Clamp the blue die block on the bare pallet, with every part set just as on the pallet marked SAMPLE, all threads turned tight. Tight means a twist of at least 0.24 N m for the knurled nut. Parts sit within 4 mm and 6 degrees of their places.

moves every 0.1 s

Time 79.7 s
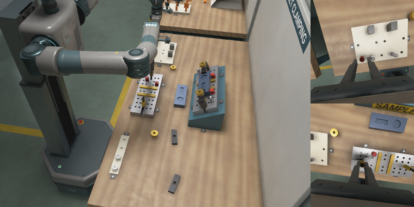C545 R497746560500600500483500401017e483666476 L504752655500600500483500401039e438673708

R499522499
R499517499
R499512500
R498508500
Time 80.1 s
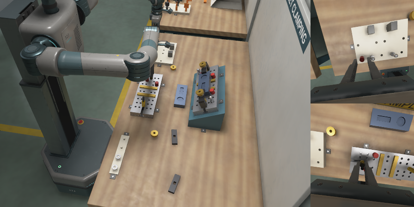C545 R497752560500600500483500401017e483670476 L504752655500600500483500401039e438673708

hold
R499501499500500500510
hold
R499500499
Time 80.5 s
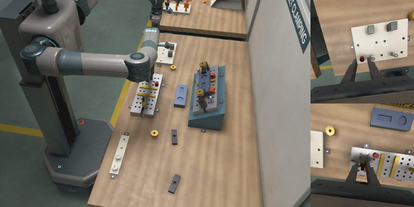C545 R497752560500600500483500401027e483671477 L504752655500600500483500401039e438673708

hold
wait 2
R499498499 L499500499
R499490499 L499507500
R499481499 L498515501500499500500
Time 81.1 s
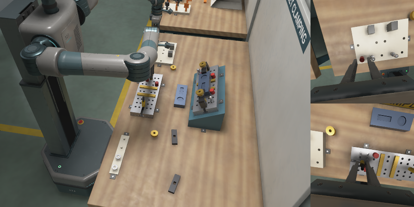C545 R497751560500600500483500401027e483671477 L504753655500600500483500401039e438673708

R499470499 L498520501
R498464498 L498519500
R495464491 L498512499
R492469483500501500500 L499505499500500500462
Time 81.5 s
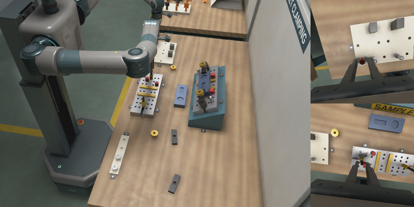C545 R496741558500600500483500401027e483665475 L504759655500600500484500401039e439674708

R490477477500508500500
R489485474500517500500 L499499499
R490491474500530500500
R490495475500541500500e493490479 L499497500
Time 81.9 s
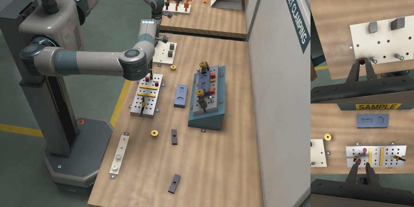C545 R493736550500600500463500407027e481660467 L504759655500600500484500401020e439674708

R490496476500548500500e494492487 L499490500e501496499
R489497476500551500500e492490479 L499479499
R489497475500551500500e492492478 L499468496
R489497474500551500500e491491477 L498461492
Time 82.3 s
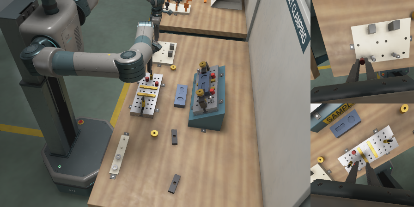C545 R490735543501600500419500442027e478657460 L504753655500600500484500401020e438673708

R489497474500551500500e491491479 L498463485
R489497475500551501500 L498469476
R490497475500552500500 L498478463
R490497475500552500500 L497485449
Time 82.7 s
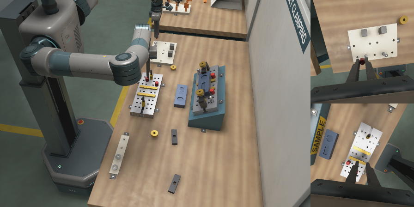C545 R487734535500600500400500497027e475654452 L504744647500600500484500401020e442669707

R490497475500552500500 L496489438
R490497475500551500500e488491479 L496490431
R489497476500551500500e488490481 L496489428
R489496476500551500500e487489480 L495489427
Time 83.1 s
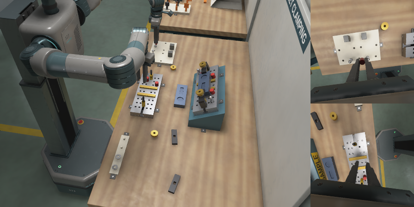C545 R485734527501600500415501552027e471651445 L503741625500600500484500401020e457665698

R489496476500551500500e486490478 L495489428
R489497475500551500500e486493479 L495490428
R490497475500551500500e485492479 L496490427
R490497475500552500500e485493479 L496490427
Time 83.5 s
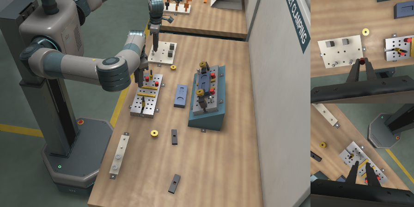C545 R482733519500600500457500590027e466648438 L502738601500600500484500401020e473660683

R490497475500552500500e484492479 L496490427
R489497475500552500500e483492479 L495490427
R489497476500551500500e483493480 L495490427
R489497476500551500500e482492479 L496491427
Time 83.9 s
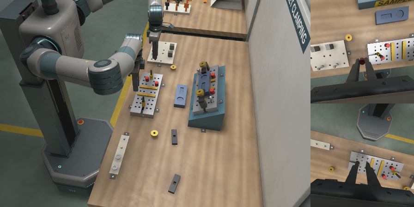C545 R479732511500600500515500599027e461645431 L502735578500600500484500401020e488655663

R489496476500551500500 L496493427
R489497476500551500500 L496496427
R490497476500551500500 L496501428e523498428
R490497476500551500500 L495506429e519501428
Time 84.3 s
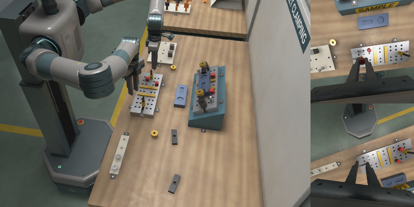C545 R476731503501600500566499575027e455642424 L501734554499600501484500401020e497653640

R490497476500552501500 L496512430
R489497476500550501500 L496518431
R489497477500543501500e479496482 L496522434
R489497476499534500500 L496524438
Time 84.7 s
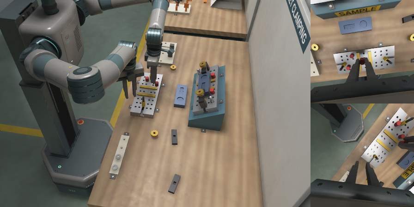C545 R473731495500600501596500530027e448641418 L500740531499600501484501401020e502656617

R488499473499521500500 L497525448
R487501471 L498525458
R489507474 L499525472
R491511480500501500500 L499523484
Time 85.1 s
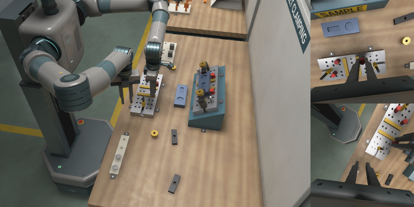C545 R469732485500600500599500516027e439642410 L500748517500600500484500401020e503662601

L499516493
R497505496 L499508499
hold
hold
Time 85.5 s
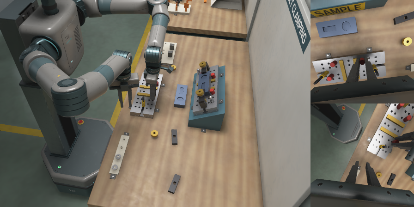C545 R468734483500600500599500516027e437644408 L500752516500600500484500401020e503665599

hold
hold
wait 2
R500499503 L500499503
R500499504
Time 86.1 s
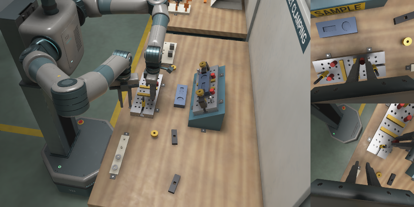C545 R468734483500600500599500516027e437644408 L500752516500600500484500401020e503665599

hold
L499499502
hold
hold
L499500501e500499499
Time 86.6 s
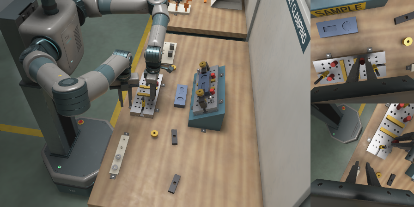C545 R469734484500600500599500516027e438644408 L500752517500600500484500401020e503665599

L498501501e500500498
L497503501e500501498
L497504501
L498505501
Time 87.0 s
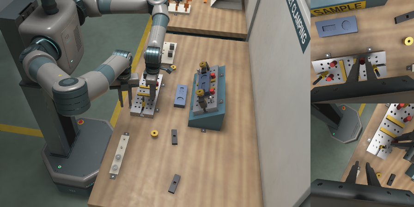C545 R469734484500600500599500516027e438644408 L499753517500600500484500401020e503665599

L499505501
L499505502
L499505502
L499505502
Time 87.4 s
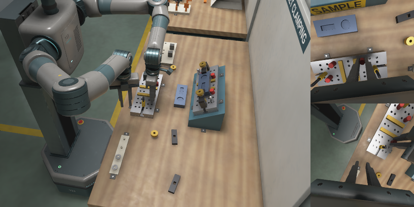C545 R469734484500600500599500516027e438644408 L499755517500600500484500401020e503666599

L499505501
L499504501
hold
hold
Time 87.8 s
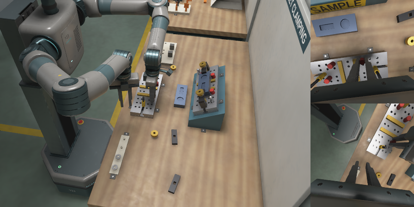C545 R469734484500600500599500516027e438644408 L499756517500600500484500401020e503667599

L499500501500501500510
hold
hold
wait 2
L500493501
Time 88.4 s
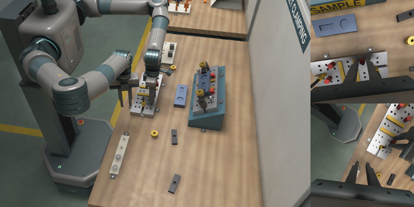C545 R469734484500600500599500516027e438644408 L499756517500600500483500401030e503667599

R500499501500500500540 L500484502
R505500505500500500540 L501475508
R512501510500501500523 L503470516500499500516
R521502516500502500500 L506471530500496500500
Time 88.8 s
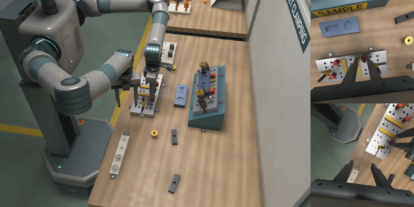C545 R471734485500600500599500516067e439644409 L500749519500600500483500401046e503664601

R528502521500503500500 L510473543500491500500
R532502523500504500500e528498525 L513477556500483500500e498483554
R532503524500504500500 L515479563500476500500e495484560
R533503523499504499500 L515482566500472500500e492487562
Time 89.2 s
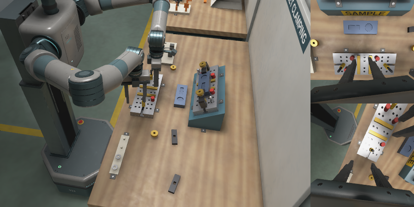C545 R481735492499600500599501512067e448644417 L504742537500600500503500400046e502658617

R533503523500504499500 L516485568500470500500e489491563
R533503523500504499500 L516490569500470500500e486494564
R533503523500504499500 L516494570500469500500e483497564
R533503523500504499500 L516498570501469500500e481501563
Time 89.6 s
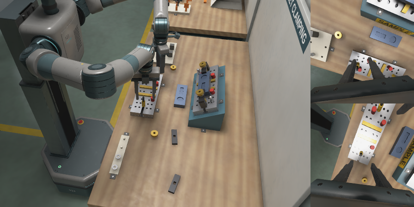C545 R492737500500600500600500507067e456644426 L510739559501600500536499407046e498655639

R533503523500504499500 L516501570501469501500e479504559
R533503523500504499500 L516502570501470500500e477506557
R533503523500504500500 L516504569500470500500e474506556
R533503522500504500500 L516504569500470500500e472507554
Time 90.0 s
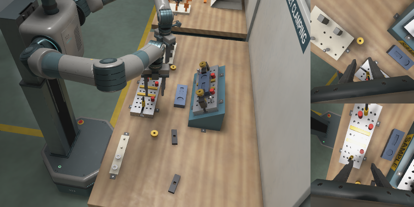C545 R503738508499600500600501502067e464645435 L515740582500600500566500425046e490656659

R533503522500504499500 L516504569500469500500e472508548
R533503522500504499500 L516504569501469500500e471507545
R533503522500504499500 L516504569501469500500
R533503522500504499500 L517504569501470500500
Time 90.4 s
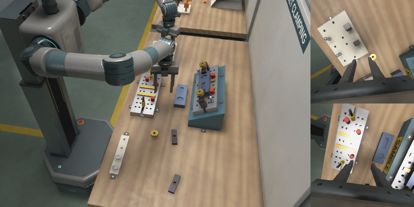C545 R514739515499600500600501498067e470648445 L521741605500600500588500452046e480658676

R533503522500504499500 L516504569501470500500
R533503522500504499500 L516504566501474500500
R533503522501505499500 L514504562501479499500e475507526
R533504521501505499500 L513506554500486499500
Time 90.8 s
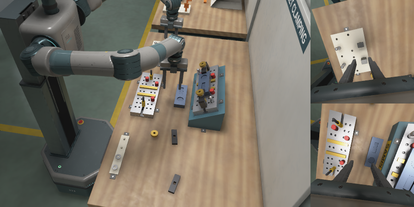C545 R526740523499600500600501493067e475651455 L526743627500600500598500479046e470662687

R532505521501504499500 L511508546
R530510520500504499500 L507512534
R528515518500504499500 L505516523
R520525513500504499500 L502513512501500500500
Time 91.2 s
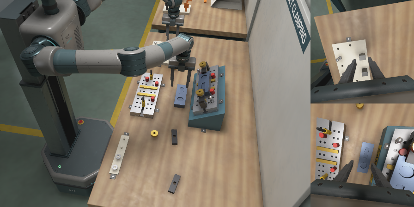C545 R536744530499600500599501488067e480656466 L529748638500600499599500483046e464664692

R512531507500504499500
R504533502500504499500 L499502501
R500529500
R498520499
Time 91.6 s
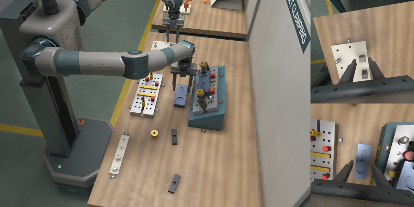C545 R538755531500600500599500484067e482663470 L529749639500600500599500483046e464665692

hold
R499503500
hold
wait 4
R498499498 L498498497
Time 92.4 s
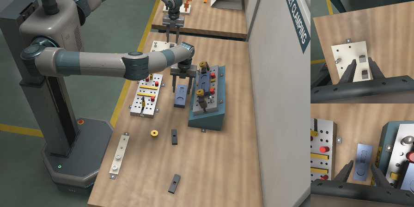C545 R538756531500600500599500484067e482665471 L529749639500600500599500483046e464665692

R498499497
hold
L499498498
hold
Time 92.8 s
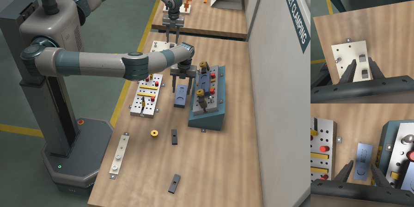C545 R538757530500600500599500484067e482665470 L529749638500600500599500483046e464665692

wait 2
R499505499500501500500
R499511499
R499517499
R499518500
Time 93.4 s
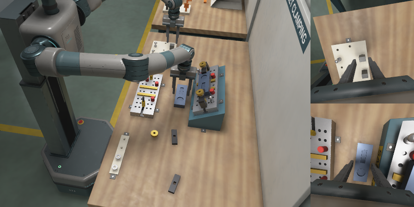C545 R538760530500600500599500483067e482666471 L529749638500600500599500483046e464665692

R499517500
R499514500
R498509499
R498504499500500500460
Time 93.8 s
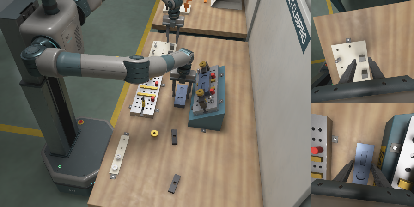C545 R538765531500600500599500483067e482670471 L529749638500600500599500483046e464665692

R499500499500500500460
R498499499500500500460
R498499499500500500490
R498499499500500500490
R498499499500500500490
R498498499
R498492499
R498484499
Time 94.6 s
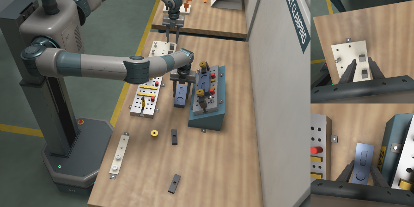C545 R538765530500600500599500483058e482670471 L529749638500600500599500483046e464665692

R496473500
R493462500
R486458501
R479456501
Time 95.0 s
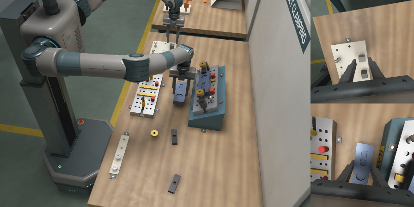C545 R536758531500600500599500483058e482664469 L529749638500600500599500483046e464665692

R475461500
R474466501500499500500
R476475501500493500500
R479481501500484500500
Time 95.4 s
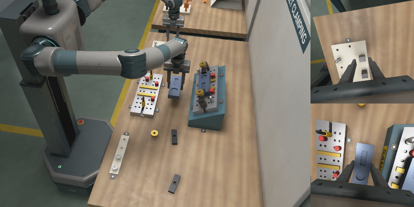C545 R528748531500600500599500485058e479657465 L529749638500600500599500483046e464665692

R482485501500470500500e498495494
R484487500500460500500e498499493
R484489500501454500500e499501494
R483491499501452500500e499502494
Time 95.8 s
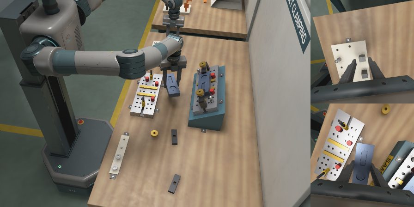C545 R523746531500600500597500524058e478655462 L529749638500600500599500483046e464665692

R483491500501451500500e499503494
R483491500500451500500e499502495
R483492500500451500500e499503495
R483492500500451500500e499503495
